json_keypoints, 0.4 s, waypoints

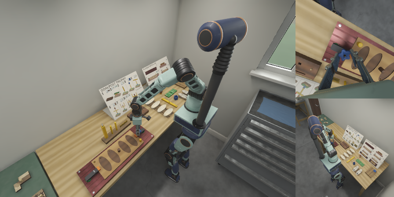R 258 387 78, 1 0 -100, -67 74 0, 42. Base. Camera -223 813 942, 51 -56 -65, -74 -67 0
{"arm": {"points": [256.8, 387.0, 198.3, 278.4, 364.4, 78.4, 236.8, 410.4, 78.3]}, "base": [0.0, 0.0, 0.000]}

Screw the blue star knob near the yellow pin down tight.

{"arm": {"points": [255.1, 387.6, 199.2, 281.4, 360.0, 79.2, 228.1, 415.5, 79.3]}, "base": [0.0, 0.2, 0.000]}
